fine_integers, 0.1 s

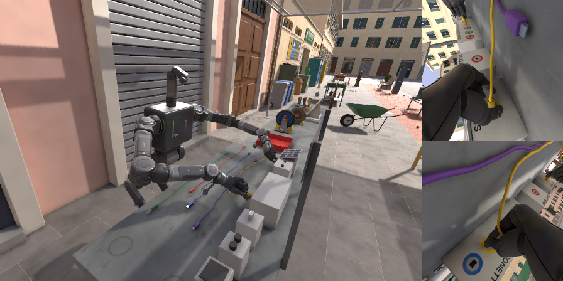R 617 -140 45, 95 -11 -28, 0 93 -37, 0, tips 9 48 121, 20 35 119, 7 45 62, -10 43 56, -22 41 51. L 619 343 44, 83 -1 -55, 2 100 0, 13, tips 15 -27 124, 15 -68 126, 7 -43 74, -10 -40 66, -21 -39 59. Base. Camera 855 -922 653, -47 80 -38, 85 53 5
61703,-13971,4534,-2609,18548,-3593,0,895,4794,12115,1955,3517,11889,658,4531,6164,-1039,4262,5601,-2177,4148,5117,61929,34291,4370,202,21591,-67,1343,1532,-2687,12394,1506,-6755,12558,667,-4305,7372,-976,-4049,6618,-2132,-3869,5943,0,0,0

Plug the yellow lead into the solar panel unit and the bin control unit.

62080,-14133,4148,-2633,18569,-3591,0,1752,6510,11375,2222,2496,11301,662,4452,6320,-1062,4295,5585,-2101,4061,5183,61975,34303,4323,201,21607,-71,1333,1552,-2708,12393,1509,-6778,12594,662,-4340,7360,-980,-4065,6624,-2125,-3891,5976,7,1,1
